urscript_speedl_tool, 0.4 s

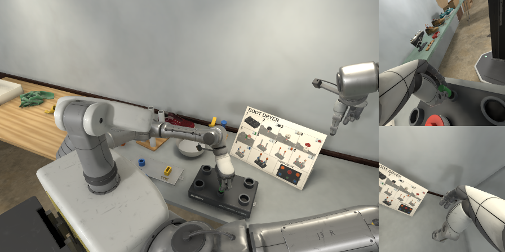R 478 474 629, 0 100 0, 74 0 67, 69, tips 12 8 134, 26 93 135, 7 94 135, -11 43 71. L 135 865 706, 0 100 0, -36 1 93, 13, tips 17 -38 133, 26 -66 135, 6 -67 134, -11 -47 60. Base. Camera 993, -1 60 80, 100 1 0

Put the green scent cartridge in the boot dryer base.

speedl(in_tool([0.001, 0.000, 0.000, 0.00, 0.00, 0.00]), a=5) # right
rq_move(84) # right
set_thumb([0.000, 0.000, 0.000]) # right
set_index([0.000, 0.000, 0.000]) # right
set_middle([0.000, 0.000, 0.000]) # right
set_ring([0.000, 0.000, 0.000]) # right
speedl(in_tool([0.003, 0.012, 0.022, 0.08, -0.01, 0.00]), a=5) # left
rq_move(255) # left
set_thumb([0.000, 0.000, 0.000]) # left
set_index([0.000, 0.000, 0.000]) # left
set_middle([0.000, 0.000, 0.000]) # left
set_ring([0.000, 0.000, 0.000]) # left
set_base([0.000, 0.000, 0.000])
